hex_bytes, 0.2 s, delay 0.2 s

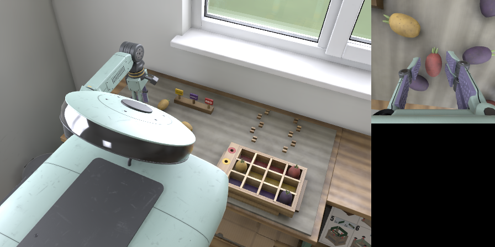R -174 948 1079, 9 100 -3, -30 0 -95, 50. Base. Camera 1014, 0 70 71, 100 0 0

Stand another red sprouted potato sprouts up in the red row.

8377FA8017FD6317EA962800800800
